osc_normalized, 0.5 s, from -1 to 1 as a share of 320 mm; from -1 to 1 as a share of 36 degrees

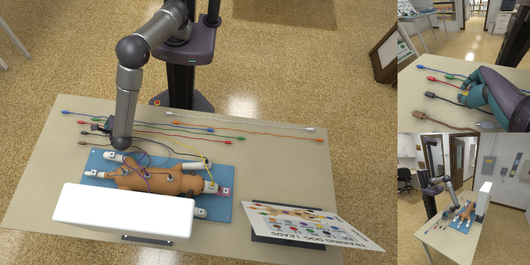R 448 -272 33, 0 -62 -79, -100 0 0, 3, tips 15 33 124, 16 60 126, 6 43 74, -10 40 66, -21 39 59. Base. Camera 920 159 1079, -44 0 -90, -12 99 5

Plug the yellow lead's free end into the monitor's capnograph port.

[0.000, -0.016, -0.049, 0.000, 0.000, 0.000, 1.00, 0.000, 0.004, 0.001, 0.002, -0.007, 0.001, -0.001, 0.000, 0.003, -0.003, -0.001, 0.001, -0.001, 0.003, 0.000, 0.000, 0.000, 0.000]
